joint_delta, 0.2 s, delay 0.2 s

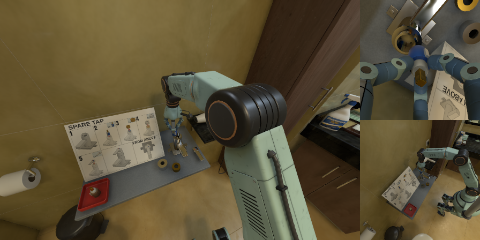R joints -9 24 73 -2 73 -96, 538 88 184, -1 0 -100, -27 96 1, 19, tips 0 -17 146, 16 10 147, -13 9 145. Torso joints 171. Camera 62 186 633, 75 -21 -63, -27 -96 0

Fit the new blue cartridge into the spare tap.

R525509489502497411485t500508496i489493494m509494495
